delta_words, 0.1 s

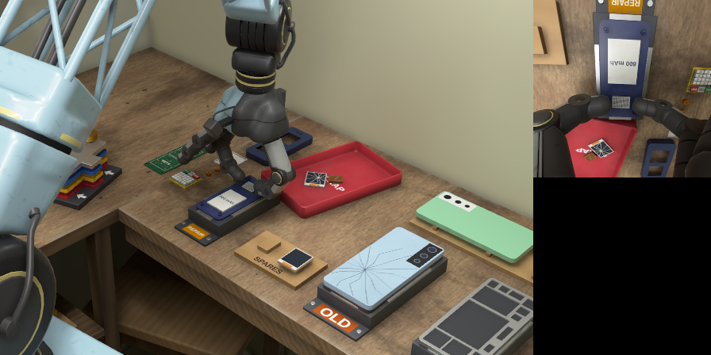R -13 771 1195, -4 100 -2, -72 -1 69, 26, tips 0 -26 157, 30 122 159, 0 23 160, -30 121 160. Camera 806, 1 53 85, 100 -2 0

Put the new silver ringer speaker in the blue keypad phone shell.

R up 3 open 1t500500500i500502499m500500500r500503497
